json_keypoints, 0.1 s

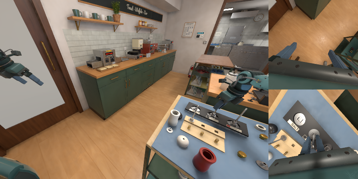R 619 -380 950, 18 10 -98, 50 -87 0, 18. L 444 695 1084, 39 0 -92, 3 -100 1, 110. Base. Camera 117 19 1311, 84 18 -51, 21 -98 0
{"right": {"points": [598.3, -391.3, 1067.7, 609.8, -363.0, 950.1, 629.1, -396.2, 950.2]}, "left": {"points": [397.7, 694.7, 1194.7, 446.3, 630.1, 1084.7, 442.0, 760.1, 1083.4]}, "base": [0.0, 0.0, 0.000]}

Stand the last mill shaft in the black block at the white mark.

{"right": {"points": [598.0, -391.2, 1082.9, 609.9, -363.0, 965.3, 629.1, -396.3, 965.5]}, "left": {"points": [397.7, 694.7, 1194.4, 446.3, 630.2, 1084.4, 442.0, 760.1, 1083.1]}, "base": [-0.1, 0.0, 0.000]}
